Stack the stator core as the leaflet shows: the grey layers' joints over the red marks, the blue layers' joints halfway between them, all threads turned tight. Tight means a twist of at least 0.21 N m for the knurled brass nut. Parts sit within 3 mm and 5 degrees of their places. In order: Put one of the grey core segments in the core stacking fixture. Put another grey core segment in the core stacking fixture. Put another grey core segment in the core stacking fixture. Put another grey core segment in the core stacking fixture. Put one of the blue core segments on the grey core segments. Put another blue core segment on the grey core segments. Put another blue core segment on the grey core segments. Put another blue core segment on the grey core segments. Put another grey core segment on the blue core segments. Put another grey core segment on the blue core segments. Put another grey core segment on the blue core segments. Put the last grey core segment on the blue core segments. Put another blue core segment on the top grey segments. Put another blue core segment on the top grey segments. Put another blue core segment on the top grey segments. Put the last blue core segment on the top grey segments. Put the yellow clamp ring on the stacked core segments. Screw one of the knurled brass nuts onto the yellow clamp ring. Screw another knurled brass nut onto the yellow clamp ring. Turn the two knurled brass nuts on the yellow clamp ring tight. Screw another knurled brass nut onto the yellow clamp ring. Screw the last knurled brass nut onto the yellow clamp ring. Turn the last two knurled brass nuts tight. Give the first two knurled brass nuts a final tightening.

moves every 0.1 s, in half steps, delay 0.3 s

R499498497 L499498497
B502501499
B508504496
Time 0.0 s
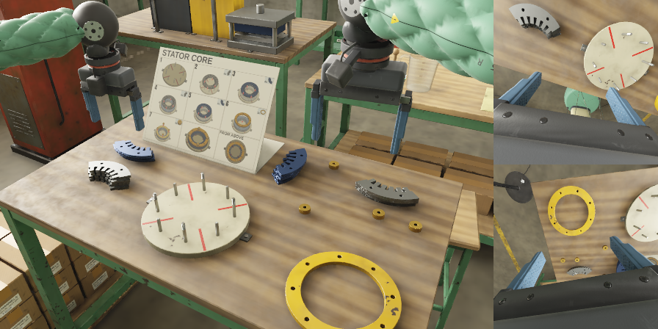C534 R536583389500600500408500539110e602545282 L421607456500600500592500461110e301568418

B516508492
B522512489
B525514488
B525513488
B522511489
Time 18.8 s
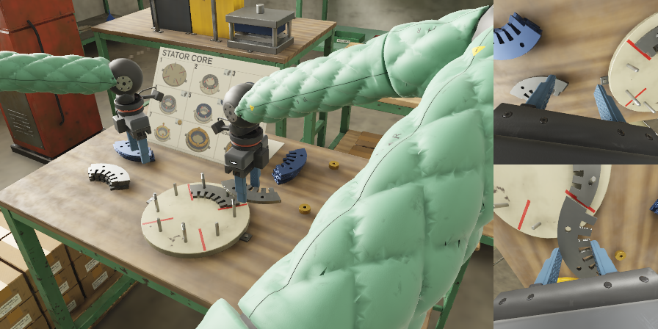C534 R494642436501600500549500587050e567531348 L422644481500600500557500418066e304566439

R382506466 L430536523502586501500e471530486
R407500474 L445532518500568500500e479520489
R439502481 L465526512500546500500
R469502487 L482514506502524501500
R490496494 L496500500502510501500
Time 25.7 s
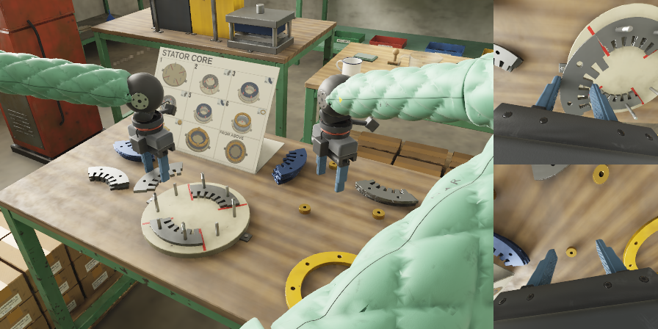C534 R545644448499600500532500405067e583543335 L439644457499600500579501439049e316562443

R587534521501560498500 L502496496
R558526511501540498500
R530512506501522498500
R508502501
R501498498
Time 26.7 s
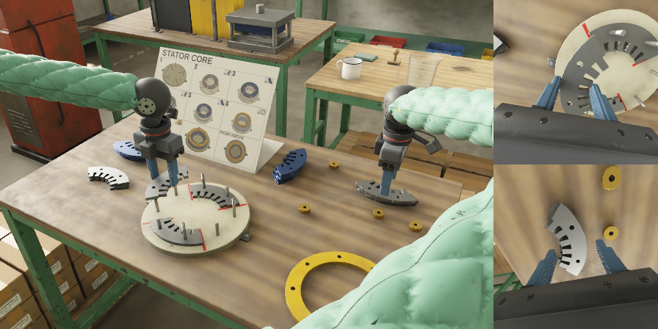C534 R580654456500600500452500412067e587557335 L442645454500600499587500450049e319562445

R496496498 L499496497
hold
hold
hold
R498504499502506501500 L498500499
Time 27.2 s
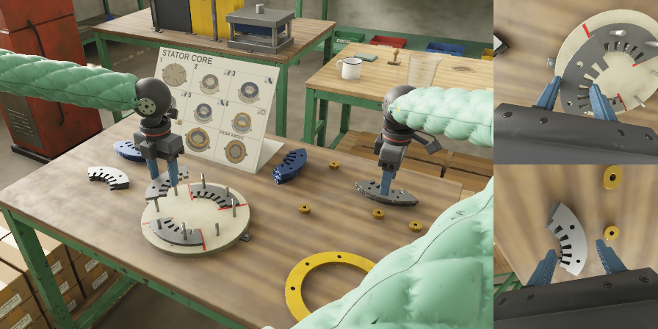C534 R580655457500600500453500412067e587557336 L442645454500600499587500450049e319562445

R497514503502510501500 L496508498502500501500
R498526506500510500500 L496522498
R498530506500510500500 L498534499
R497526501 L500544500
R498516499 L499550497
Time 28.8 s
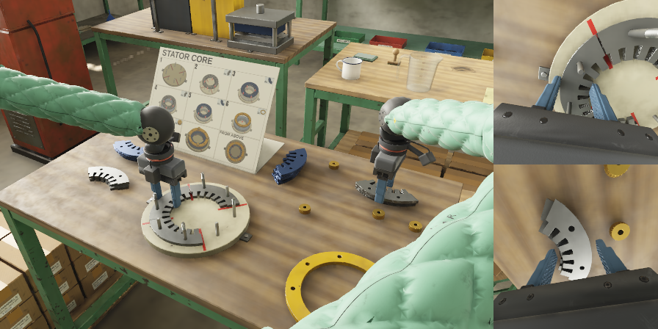C534 R579662458499600500446500416067e586561338 L442662454500600500587500450049e321570446

hold
hold
hold
hold
L499498497500500500517
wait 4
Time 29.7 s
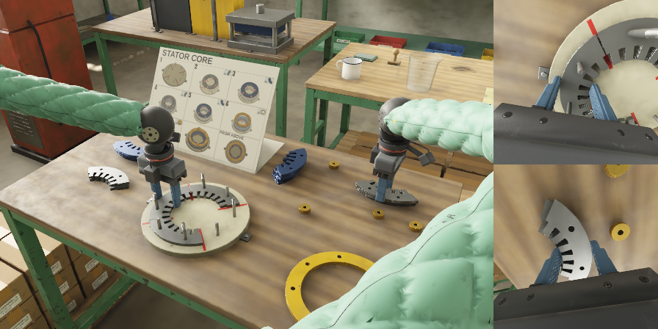C534 R579662458500600500446500416050e586560338 L442662454500600500587500450049e321570446

hold
R499490497 L498490499
R499478497 L499478497
R499450497 L499452497
R499418497 L499422497e505474498
R497404497 L498414499e502466496
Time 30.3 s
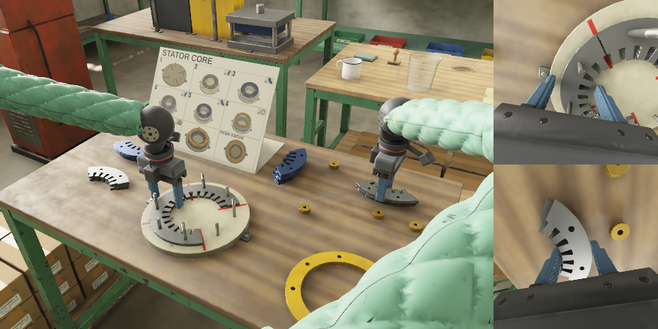C534 R579662458500600500446500416050e586560338 L442661454500600500587500450066e321570446

R493418495498496499500 L497428503500496500500
R479448493498490499500 L490458513500488500500
R455474488500480500500 L481482529500478500500
R428492481500466500500 L470496546500468500500
R399494473500452500500e490496513 L458498560500456500500
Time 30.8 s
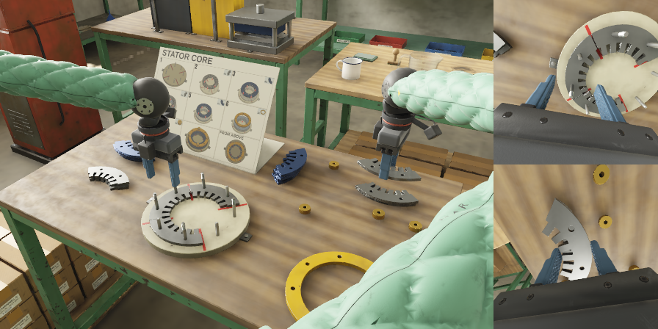C534 R578645458500600500447500415050e586552335 L442645454500600500587500451066e318563444

R376494466500444500500e487492516 L451496573500446500500e481506494
R364492461500438500500e485496520 L446498577500440500500e484502496
R359494459500434500500e485502526 L446496579502438501500
R358496461499434502500e480502533 L447496580502440501500
R360496462499434502500e475502539 L449498583500440500500
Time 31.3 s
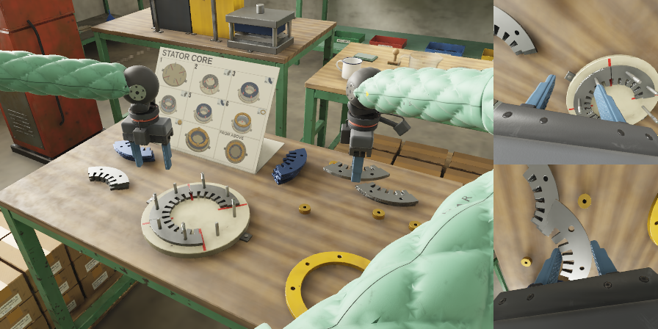C534 R554643452500600500482500402050e585548334 L432643470500600500599500486066e311563442

R362496462499436502500e471502544 L449498581500440500500
R360498462500436500500e467504549 L447502580502440501500
R358500461500434500500e463506554 L447506580502440501500
R366502462499436502500e463510554 L452516575502442501500
R370504464499438502500e459512559 L452524573502444501500
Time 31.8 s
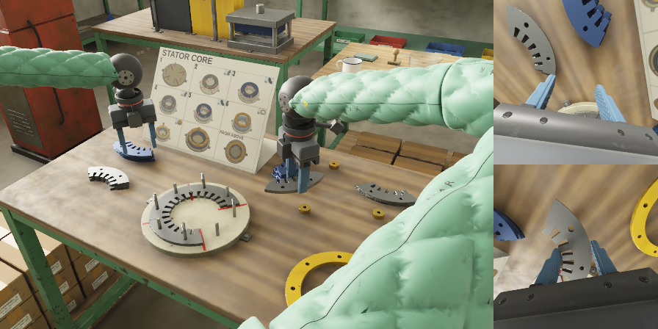C534 R522642443500600500535500406050e581545339 L420644489500600499594500535066e305564439

R392506468500450500500e460514555 L460528561502452501500
R414506473500460500500e466514546 L469528550500462500500
R447504482499474502500e475514533 L481520529500476500500
R470500488501486503500 L491510516502486501500
R488498493502494501500
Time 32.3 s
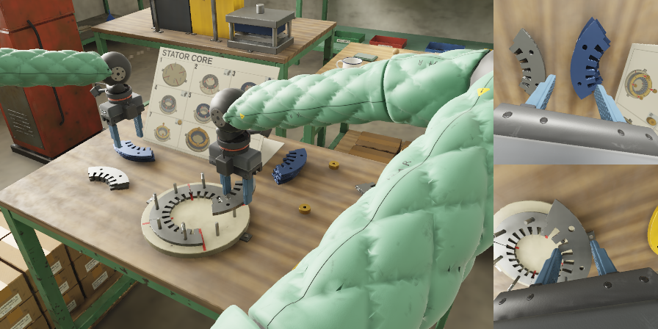C534 R485644434501600500581499442050e572545351 L406650511500600500562501579066e304566439

L501498498
hold
hold
L499496497
hold
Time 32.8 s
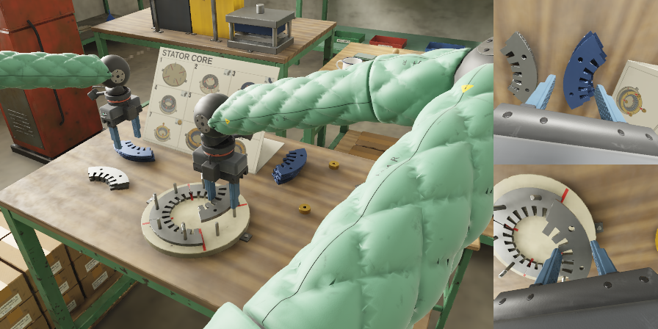C534 R479646432500600500587500450050e569545355 L404653514500600500555500584066e305568439

L502494496
R503494497
L502494496
hold
hold
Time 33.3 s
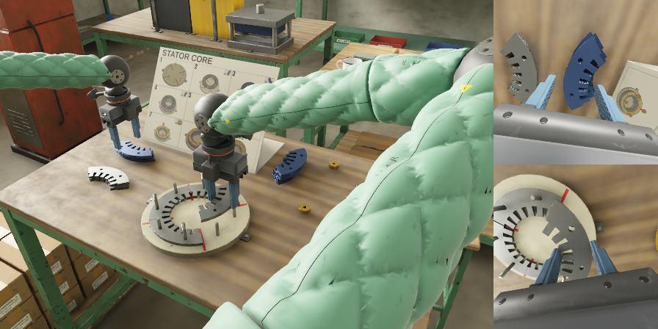C534 R479646433500600500587500450050e569545355 L404653514500600500555500584066e305568439

hold
R502500496 L503504499
R502508496499502502500 L504512500500498500500
R502524496 L504524500
R501536498 L503530499
R499546497 L502526496
R502550496 L501514498
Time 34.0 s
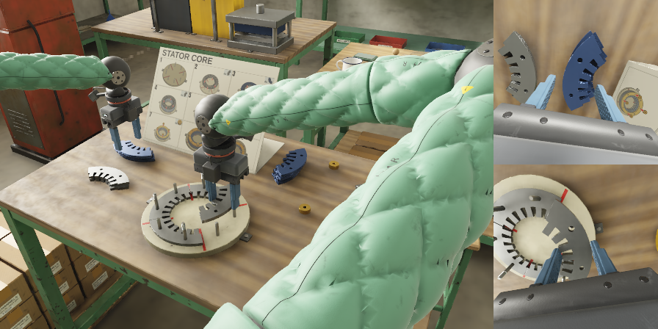C534 R480647432500600500586500450050e569546355 L405654514500600500554500584066e306568440

R502546496
R502534496
R502520496
R502508496
hold
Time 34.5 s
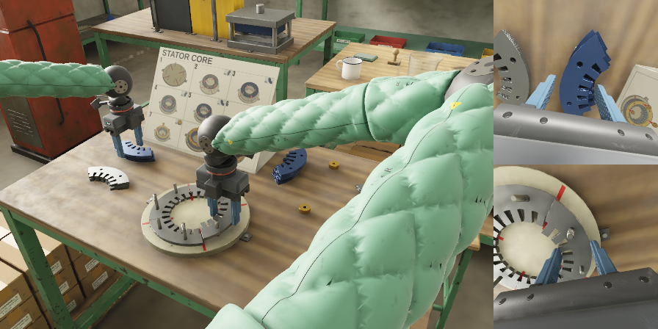C534 R479659432500600500586500449050e569553357 L405660515500600500554500584066e306571440

hold
L502496496500500500473
hold
hold
hold
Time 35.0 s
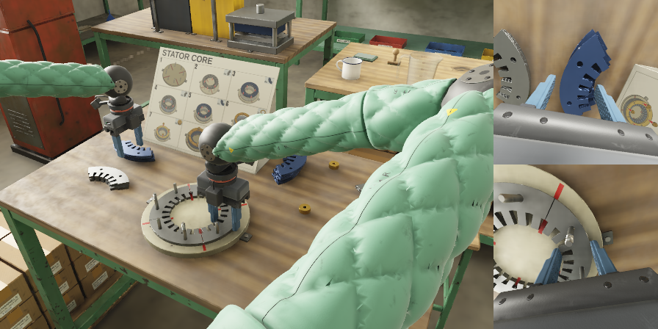C534 R479662432499600500586500449050e569555358 L405660515500600500554500584066e306571440

hold
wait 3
R501498498500500500517
hold
hold
hold
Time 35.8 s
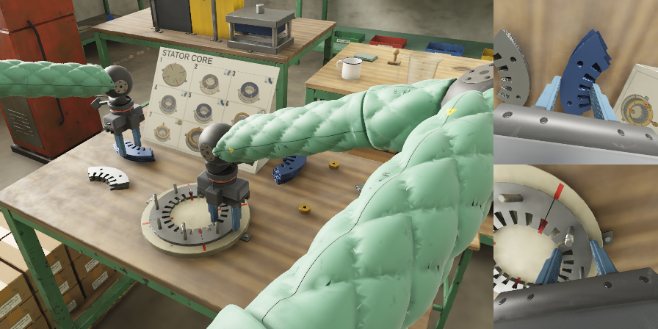C534 R479662432499600499586500449050e569555358 L405660514500600500554500584049e306571440

R501492498e490498509 L499488497
R501480498503500499500e491492505 L499476497
R502452496 L501446498503500499500
R502418496501500498500 L502414496e508474501
R503410497 L505406493500504500500e512474503
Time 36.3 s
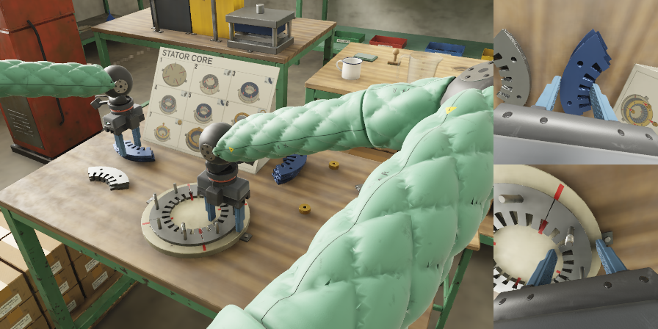C534 R480662433499600499586500449067e568554358 L405659514500600500554501584049e306571440

R504426502 L509434489500510500500e517486507
R515456515 L519466480500524500500e518494508
R527480533 L533486468500542500500e523502512
R544496551500502500500 L550494452500564500500e527502513
R558498569 L566494434500584500500e533500516
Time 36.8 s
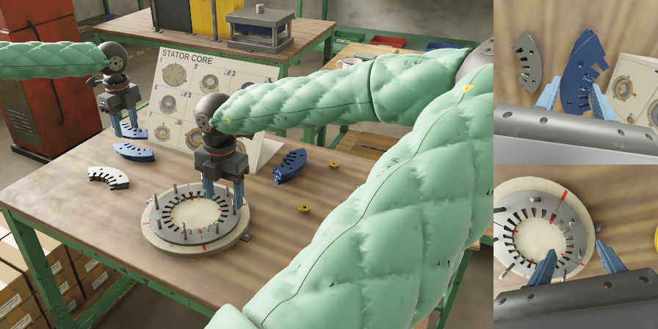C534 R480645433500600500586500449067e569545354 L405644514500600500557500582049e304565439

R569498580 L575494423500594500500e538502518
R573494586 L579492418500600500500e545504521
R577496592 L580494416500604500500e551506523
R578498593502502501500 L580494416500606500500e553508524
R578500595 L582496417500606500500e561506525
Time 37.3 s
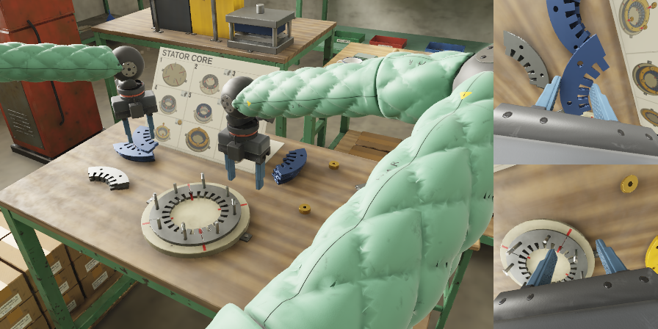C534 R492643448500600500586500449067e569547355 L419643501501600500594499535049e308564440

R576506594 L581498419500604500500e564506524
R575516591 L579500420500602500500e570506525
R573526586501502498500 L574502425500598500500e566510523
R563532573 L565504432500586500500e561512521
R546532556 L547506448500564500500e551516517
